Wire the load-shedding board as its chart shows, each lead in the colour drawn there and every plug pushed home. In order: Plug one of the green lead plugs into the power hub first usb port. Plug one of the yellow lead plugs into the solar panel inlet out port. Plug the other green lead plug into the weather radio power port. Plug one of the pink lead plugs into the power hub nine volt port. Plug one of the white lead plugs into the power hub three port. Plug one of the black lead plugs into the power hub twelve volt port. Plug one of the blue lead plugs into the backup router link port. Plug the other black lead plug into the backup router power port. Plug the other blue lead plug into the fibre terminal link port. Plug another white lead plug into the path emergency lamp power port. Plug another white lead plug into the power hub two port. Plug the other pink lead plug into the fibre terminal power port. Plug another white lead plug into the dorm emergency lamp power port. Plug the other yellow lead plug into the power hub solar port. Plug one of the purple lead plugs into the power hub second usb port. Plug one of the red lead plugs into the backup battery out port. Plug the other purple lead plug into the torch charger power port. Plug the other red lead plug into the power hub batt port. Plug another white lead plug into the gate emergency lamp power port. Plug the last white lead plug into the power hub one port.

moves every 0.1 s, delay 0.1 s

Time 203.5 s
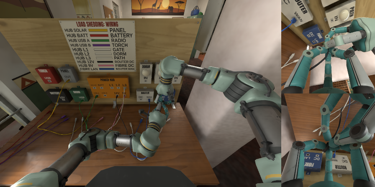C536 R534598358501600501408500539009t500484632i509507630m492507630e589543315 L532596351540499592483402506003t500510646i508495645m492495645e441610305 E500536

L502498503t500497498i495503497m504502498
Lt500490494i487508492m513507492
Lt500485491i481512487m519511487
hold
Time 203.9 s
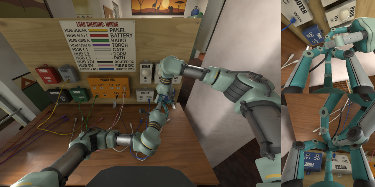C536 R534597358501600501408500539009t500484632i508507629m492507630e589543315 L533595352540499592483402506001t500508645i507495645m492496645e441609306 E500536

hold
Rt500505497i499496498m501496498
Rt500501499i503499501m497499501
Rt500496501i509502503m491502503
Rt500495501i510503503m490503503
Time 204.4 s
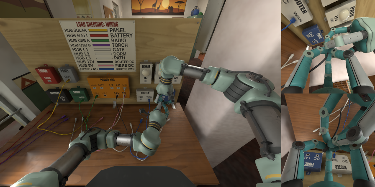C536 R534597358501600501408500539010t500483632i508507629m492507630e589543315 L533595352540499592483402506001t500508645i507495645m492496645e441609306 E500536

Rt500496501i511503504m490504503
Rt500497500i510502503
Rt500499500i509501503m498501501
hold
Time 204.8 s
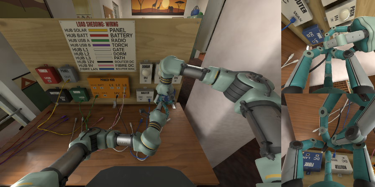C536 R534597358500600501408500539026t500479633i516512632m481511633e589543315 L533596352540499592483402506001t500507645i507495645m492496645e441609306 E500536

Ri506499502m501500500
Ri506498502 L498498500
hold
Ri505497502
hold
Ri504496502
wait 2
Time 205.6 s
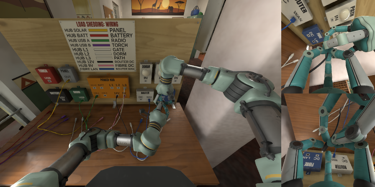C536 R534597358500600501408500539028t500478633i519512633m482511633e589543315 L533596352540499592483402506001t500507645i507495645m492496645e441609306 E500536

R500496502i503496501
R501491508i503495501
R501478511501498499500
R501464512501497500500
R504462507501488500500i498501499
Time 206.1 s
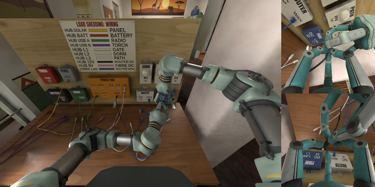C536 R534593361501600501407501538028t500478633i522508634m482511633e587539315 L533595352540498592483402506001t500508645i507495645m492496645e441609306 E500536

R511470501500477500500i496503499
R517483495500468499500 L495503502500498500500
R521493493500463499500 L490508507500496500500
R522499491500462499500 L481517515500493500500e490503497
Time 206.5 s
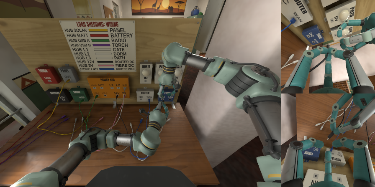C536 R538584362501600501401500511027t500478633i519510633m482511633e590538314 L532596353539498592483402505001t500508645i507495645m492496645e441610305 E500536

R522500491499462500500 L473523521500490500500
R522500491499462500500 L466529526500488500500
R521500491499462500500 L462532528500487500500
R521500491500462499500 L460534530500486500500
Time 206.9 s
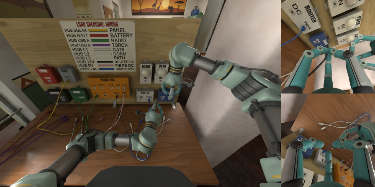C536 R546585359500600501406500466027t500478633i518511633m482511633e596543311 L522605361528499596483402503001t500508645i507495645m492496645e436612303 E500536

R521500491500462499500 L460535531500486500500
R521500491500463499500 L461535531499486500500
R520500491500465499500 L463533532499487500500
R517500493500471500500e511505494 L469529532500489500500e501500500
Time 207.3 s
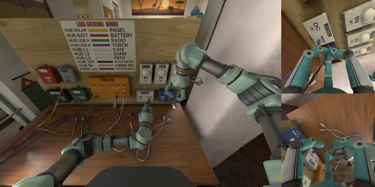C536 R553585356500600501430501429027t500478633i518511633m482511633e602547309 L509617372511499599482402501001t500508645i507495645m492496645e433616299 E500536

R512499494499478500500e509499494 L475525533500491500500e505496505
R507499496499486500500e505496496 L484518531
R503498497e501498499 L492512527
L497506518
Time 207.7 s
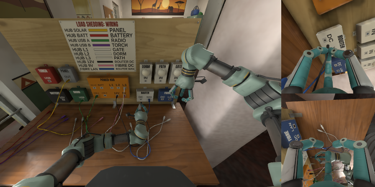C536 R557585355500600500449500414027t500478633i518511633m482511633e605547307 L501625382502499600483402499001t500508645i507495645m492496645e434615301 E500536

hold
L499500502
hold
hold
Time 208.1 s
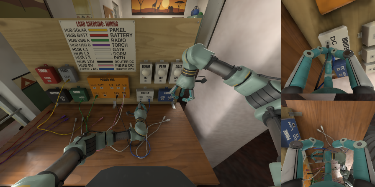C536 R558585355500600500451500413027t500478633i518511633m482511633e605546307 L500627387502499600483402500001t500508645i507495645m492496645e435613302 E500536

L499499505
L500499510
L500499512
L500499510
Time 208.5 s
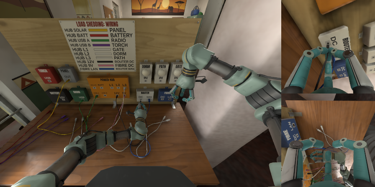C536 R558585355500600500451500413027t500478633i518511633m482511633e605546307 L501627389502499600483402500001t500508645i507495645m492496645e437612303 E500536

L500498508
L499498506
L499498503
hold
